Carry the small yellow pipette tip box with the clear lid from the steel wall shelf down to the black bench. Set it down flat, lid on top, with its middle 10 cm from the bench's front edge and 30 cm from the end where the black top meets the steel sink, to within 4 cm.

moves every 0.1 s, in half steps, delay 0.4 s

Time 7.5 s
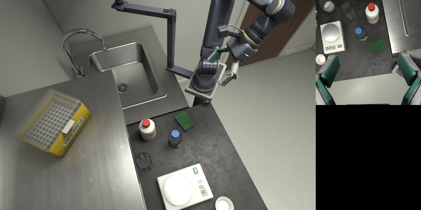C561 R544621345446582483485510598096e561596425

hold
R493496496499500504500
R480490491499498512500
R463484482497496520500
R449478475496496526500
R439474472496494532500
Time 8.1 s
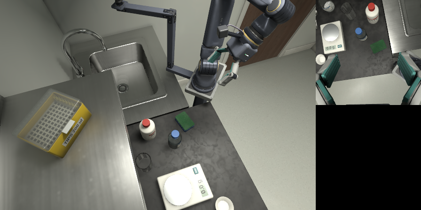C561 R543621345445581483484510598096e562596425

R435472471495492534500
R436468469495492534500
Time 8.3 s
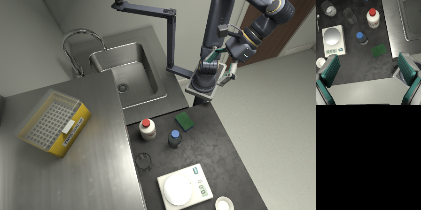C561 R538618342437575481482510598096e562596424

R433466471495492536500
R433466471493490535500
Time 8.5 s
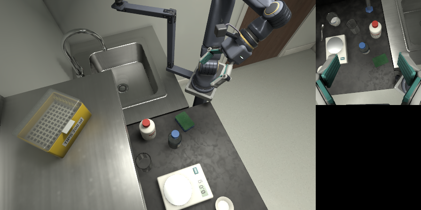C561 R533616340431569479479509597096e562595423

R431466470493490535500
R431464470494488533500
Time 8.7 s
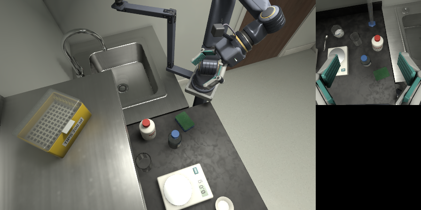C561 R523612335422557475474507596096e562595423

R429462472492488533500
R429460472490486532500
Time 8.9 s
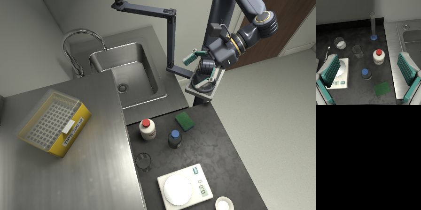C561 R518609333417549472471506596096e562595422

R428460473490486531500
R428460473491484529500
